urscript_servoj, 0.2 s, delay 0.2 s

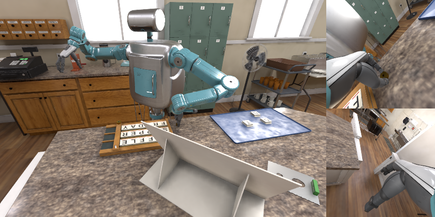R joints 68 73 -30 125 76 -97 42, 421 -342 314, 0 0 -100, 100 0 0, 96, tips 15 -12 123, 21 106 124, 4 106 125. L joints -8 69 -15 129 92 -91 -103, 178 304 15, 0 0 -100, 80 60 0, 10, tips 15 -29 125, 15 -65 126, 7 -43 74. Torso joints 369. Base. Camera 864 675 542, -72 -51 -48, -57 82 -1
servoj([1.1812, 1.2666, -0.5152, 2.1839, 1.3208, -1.6897, 0.7400]) # right
rq_move(0) # right
set_thumb([0.015, -0.012, 0.123]) # right
set_index([0.021, 0.106, 0.124]) # right
set_middle([0.004, 0.106, 0.125]) # right
servoj([-0.1442, 1.2055, -0.2538, 2.2585, 1.6127, -1.5902, -1.8007]) # left
rq_move(229) # left
set_thumb([0.015, -0.029, 0.125]) # left
set_index([0.015, -0.065, 0.126]) # left
set_middle([0.007, -0.043, 0.074]) # left
set_torso([0.369])
set_base([0.000, 0.000, 0.0000])

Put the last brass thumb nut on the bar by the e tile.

servoj([-0.1490, 1.2371, -0.2227, 2.2889, 1.6529, -1.5896, -1.7787]) # left
rq_move(255) # left
set_thumb([0.017, -0.046, 0.119]) # left
set_index([0.018, -0.048, 0.120]) # left
set_middle([0.007, -0.043, 0.068]) # left
